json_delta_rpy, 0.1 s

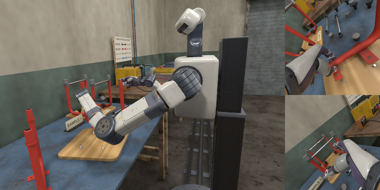R 570 -232 980, 85 46 -25, 50 -86 11, 96, tips 15 -12 123, 21 106 124, 4 106 125, -13 107 122, -28 104 102. L 607 35 787, -2 1 -100, -21 98 1, 16, tips 15 -30 124, 23 -61 125, 7 -61 125, -10 -43 56, -22 -42 51. Base. Camera -2 869 1201, 33 -91 -25, -94 -33 -4

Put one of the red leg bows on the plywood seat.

{"left": {"position": {"x": -1.0, "y": 4.8, "z": -1.2}, "grip": 0.02}}
